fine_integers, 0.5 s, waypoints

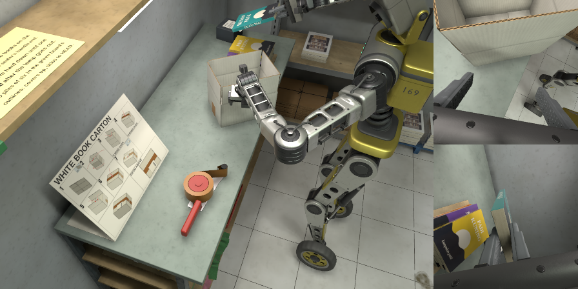R 532 -276 313, 88 17 -44, 44 8 90, 16. L 441 190 199, 18 -46 -87, -93 -37 0, 101. Base. Camera 76 1118 1082, 31 -59 -75, -89 -47 0
53160,-27588,31312,14132,17058,10605,1578,44055,19002,19882,23006,-15656,6140,10084,0,0,0

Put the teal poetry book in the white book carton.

53795,-14741,37391,11694,20113,12006,0,44064,19040,19851,23002,-15654,6144,10084,-3,3,0
